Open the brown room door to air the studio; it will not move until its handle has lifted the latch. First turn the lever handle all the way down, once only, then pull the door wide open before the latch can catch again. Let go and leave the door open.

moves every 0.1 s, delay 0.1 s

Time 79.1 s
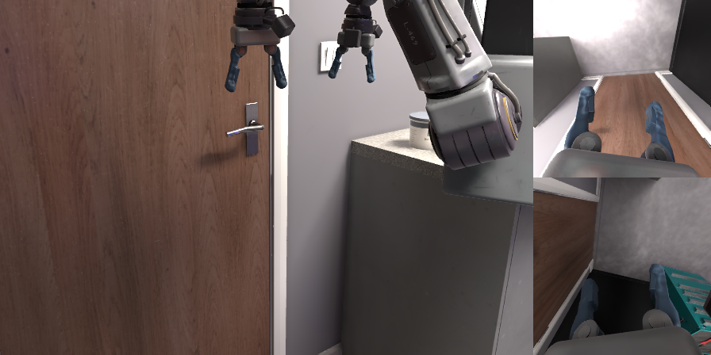C518 R545537537492600497592506461072e606482551 L494531465501600505404502472072e536480422

hold
B500498496
B499493484
B498487469
B497481454
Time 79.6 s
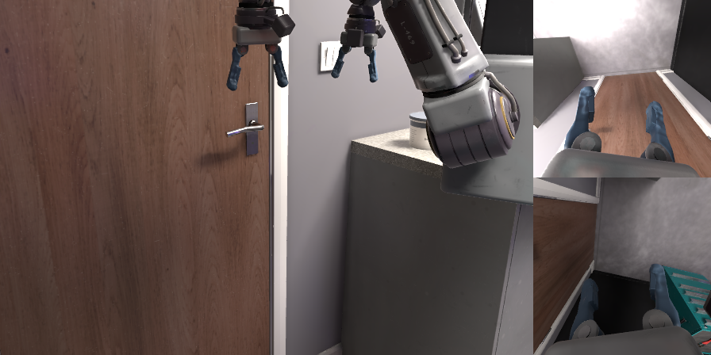C518 R548537540492600497591506458072e608482552 L495531470501600505403502475072e536480424

B497475443
B496471434
B495470429
B495470428
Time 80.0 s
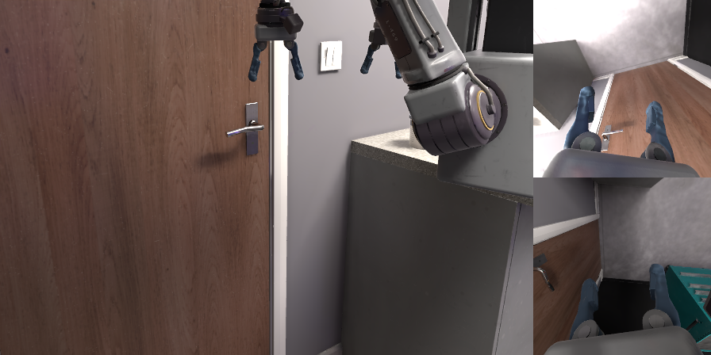C518 R569537557491600498582506443072e628482558 L504531498502600505400502492072e536480444

B495471431
B496473437
B497477446
B498482458
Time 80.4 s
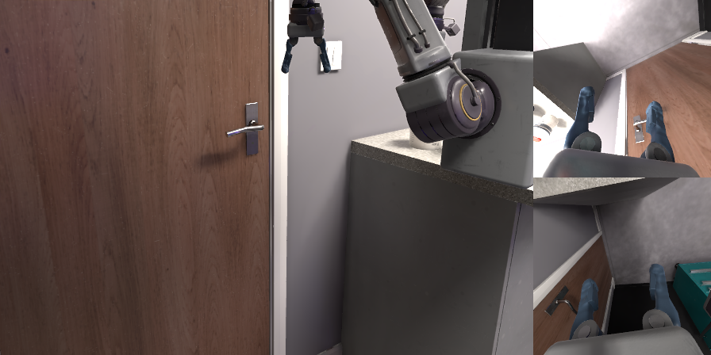C518 R595537571491600500569506427072e655482561 L520531526503600504401502512072e541480468

B498489473
B499495488
hold
hold
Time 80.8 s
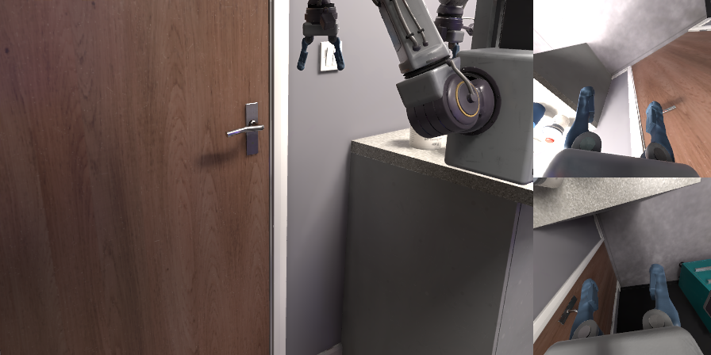C518 R605537575491600501563506423072e667482560 L527531535503600504402502519072e545480477

hold
hold
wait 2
L497504503500502502500
L492510509501505505500
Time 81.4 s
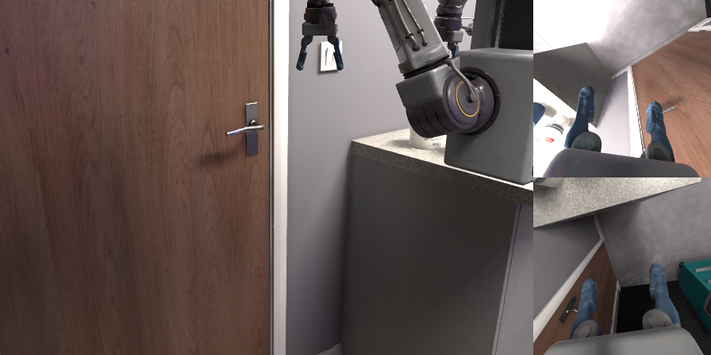C518 R605537575491600501563506423072e666482560 L527532535502600504402502520072e544480477

L486518517502509510500e490509512
L481525526503513514500e485514517
L477532534504517518500e481519521
L475536541506520521500e479523522
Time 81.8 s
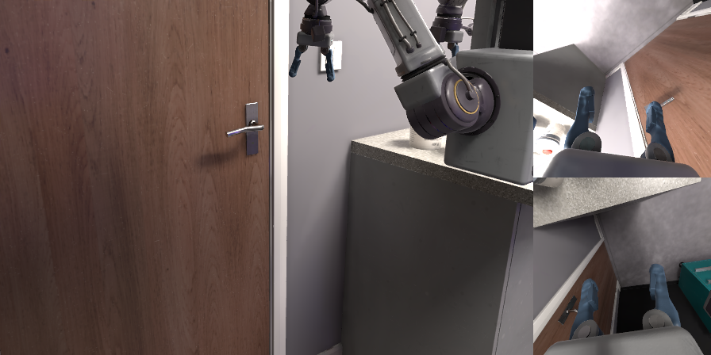C518 R605537575491600501563506423072e666482560 L522538541491599507406489531072e542483481

L475537547509521523500e477528523
L476536551511521524500e476533523
L479534552513520524500e475537522
L482531550514518525500e476539520
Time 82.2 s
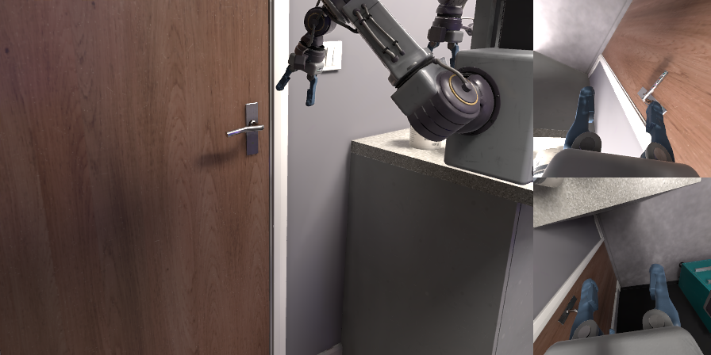C518 R605537575492600501563506423072e666482560 L513552558468592521423461551072e534492490

L484526546514515524500e479540517
L486520539514512523500e481540514
L487515532513508521500e484539511
L489511524512505519500e486535508
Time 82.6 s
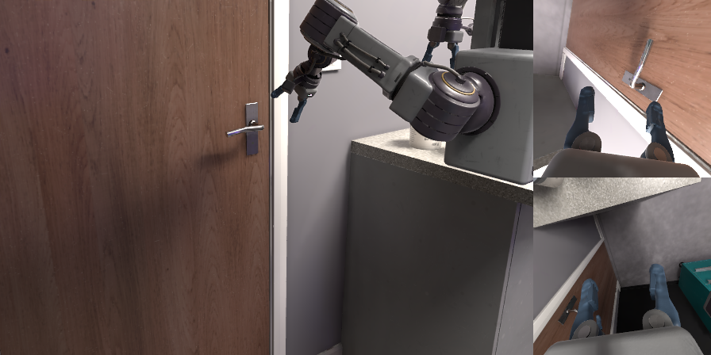C518 R605537575491600501563506423072e666482560 L506562575447573544451432554072e525510498

L490508517510502516500e490530507
L492505510507501512500e492523504
L494503506505500508500e495516502
hold
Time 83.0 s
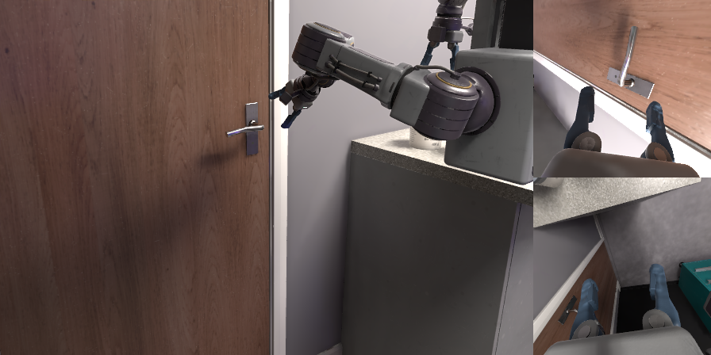C518 R605537575491600501563506423072e666481560 L504564580438560551463421548072e523517500

L499501501
hold
hold
L495502499499499501471
L489504499499498501500
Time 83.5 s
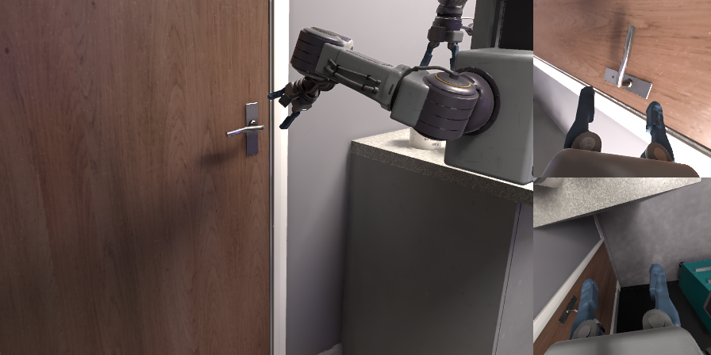C518 R605537575491600501563506423072e666482560 L503564580437558552465419547072e522520500

L478509498498496502500
L468513498496494502500
L461517499495493503500
L458520501495492504500
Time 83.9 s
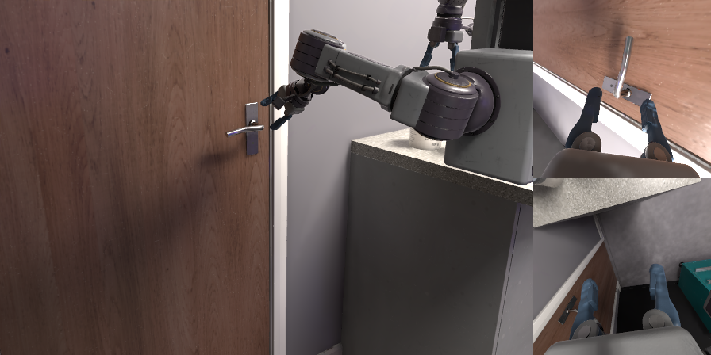C518 R605537575491600501563506423072e666482560 L496567580433558547464420547050e522521500

L459521503495493504500
L463521505495493503492
L471517506497495502500
L479513506499498502460
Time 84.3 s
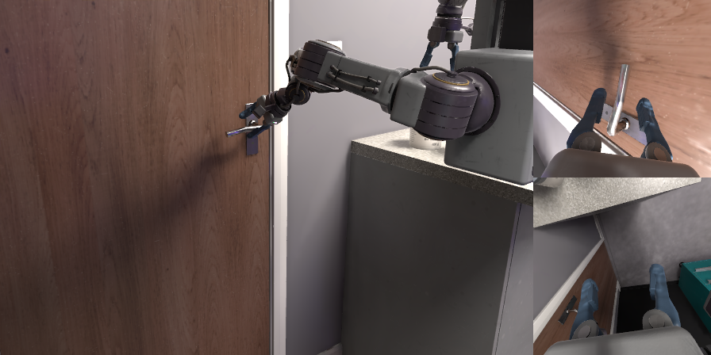C518 R605537575491600501563506423072e666482560 L481574580427558537463422550043e525527505

L487509504500499501460
L493505503
L497502502500500500500
hold
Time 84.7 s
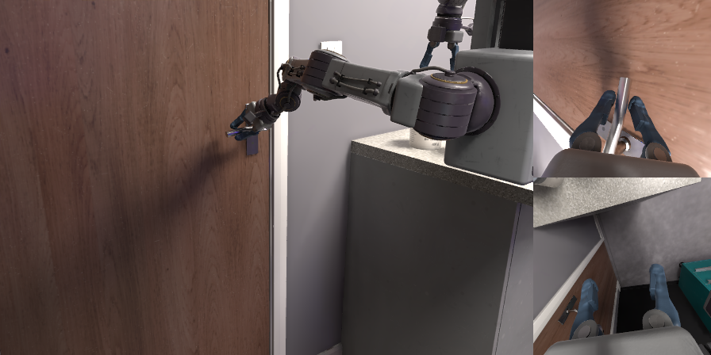C518 R605537575492600501563506423072e666482560 L476578582426558534462422550016e528531509

hold
hold
L499502502502500498500
L499505502504500496500
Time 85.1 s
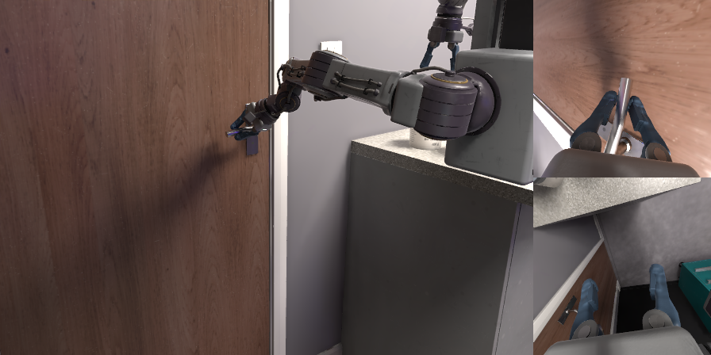C518 R605537575492600501563506423072e666482560 L476578582426558534462422550015e528531509

L500510502507500491500
L501515503510500487500
L502518504512500484500
L503520505513500483500
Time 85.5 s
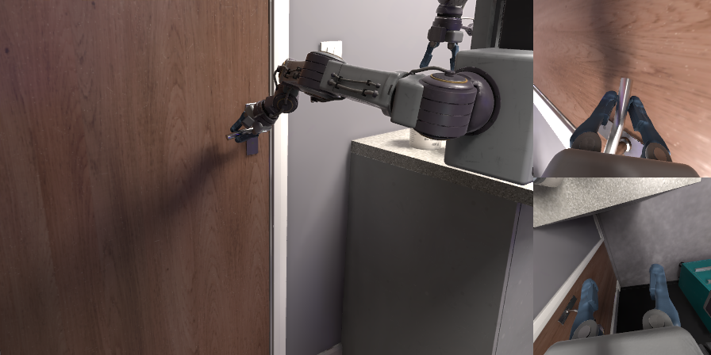C518 R605537575491600501563506423072e666482560 L476581582432562539454422543014e524532505

L504520506513500483500
L505520507512501484500
L507520508512501484500
L508521509512501484500
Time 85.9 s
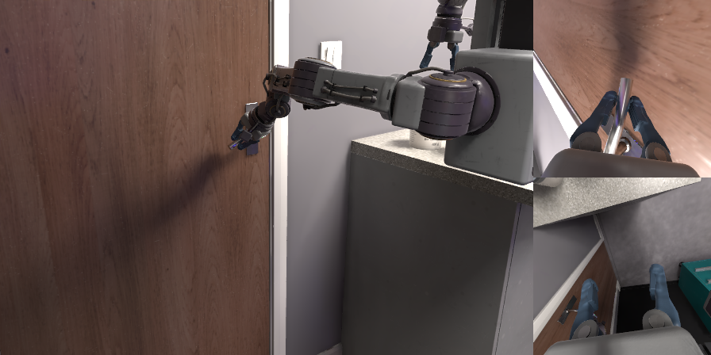C518 R605538575491600501563506423072e666482560 L477586583444567548440427532014e520534501

L510521510512501484500
L510520510511501485500
L510517510508501489500
L508515509505502493500
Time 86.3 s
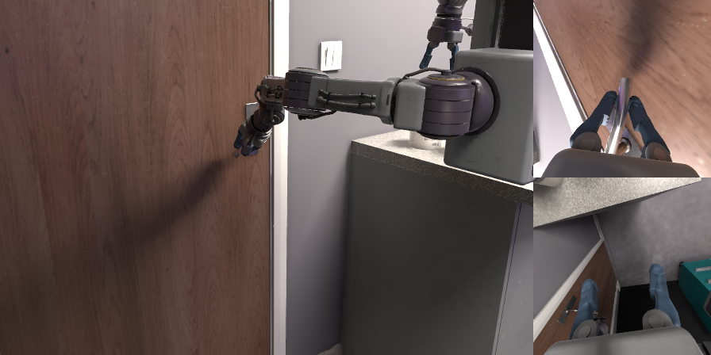C518 R605538575491600501563506423072e666482560 L480591585457569558426436521014e517538497

hold
L506511506501502498500
hold
hold
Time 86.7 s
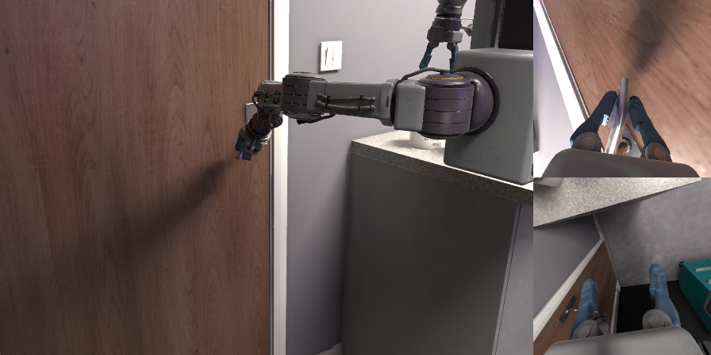C518 R604538575491600501563506423072e666482560 L480592586460568562423439518014e516539496

hold
L506512507
L507513507
L509514505500502498500
L512514500500503498500
L518514490500505498500
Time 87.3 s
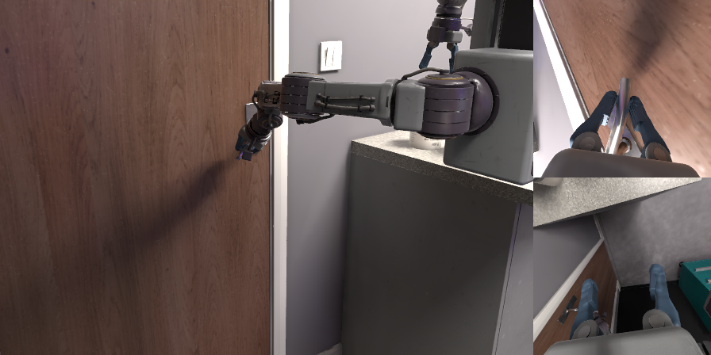C518 R604538575491600501563506423072e666482560 L480592586460568562423438518014e516539496

L525514479499507498500
L532514466499510498500
L535514458499511497500e480505451
L536513452498512497500
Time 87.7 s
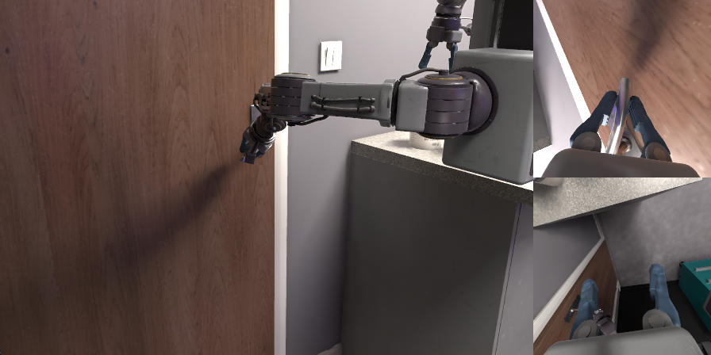C518 R604537575491600501563506423072e666482560 L485592578463567565425438522014e510539486

L535513448498512497500
L533512446498513497500
L530511445498513497500
L526509443498513499500
